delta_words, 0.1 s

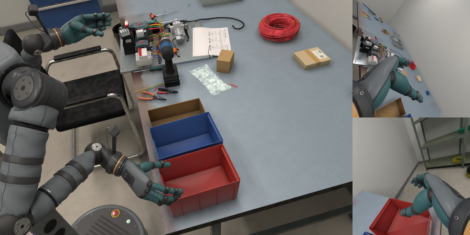R -85 684 411, 84 49 24, 32 -8 -94, 85, tips 15 -4 124, 21 97 125, 4 97 126, -13 97 121, -28 97 106. L -283 438 845, 99 12 -1, -1 -3 -100, 96, tips 15 12 123, 21 -106 124, 4 -106 125, -13 -107 122, -28 -104 102. Camera 906, -8 73 68, 99 11 0

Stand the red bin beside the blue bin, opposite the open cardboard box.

done
